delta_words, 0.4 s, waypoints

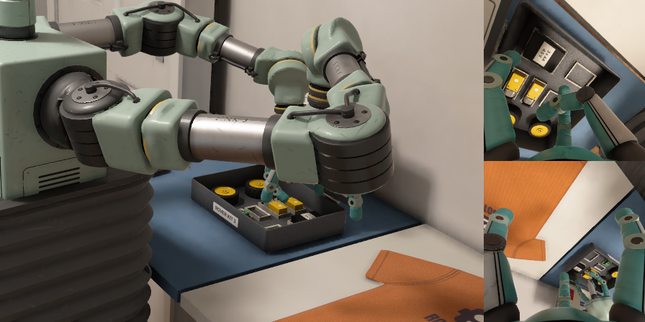R 152 513 1176, 0 100 0, -66 0 75, 142, tips 0 -82 147, 71 41 147, -71 41 147. L 137 635 1438, 10 98 -16, 16 -17 -97, 61, tips 0 -28 103, 63 -36 147, -13 -8 146. Base. Camera 1494, 2 37 93, 100 -6 0

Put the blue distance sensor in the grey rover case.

R right 0 tipaway 0i500500500 L left 172 up 15 away 56 tipaway 8 ccw 15 tipleft 6 open 1t500500499i500500500m499500499
